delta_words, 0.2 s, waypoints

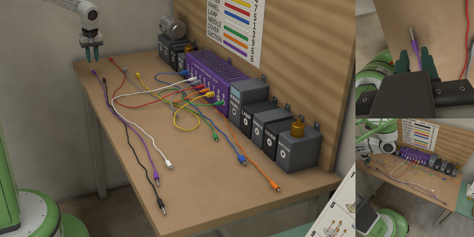R -395 639 1753, -7 98 18, 93 0 37, 24. Base. Camera 1553, -1 48 88, 100 2 0

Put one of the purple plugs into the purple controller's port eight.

R right 2 down 22 near 3 ccw 2 B500500500
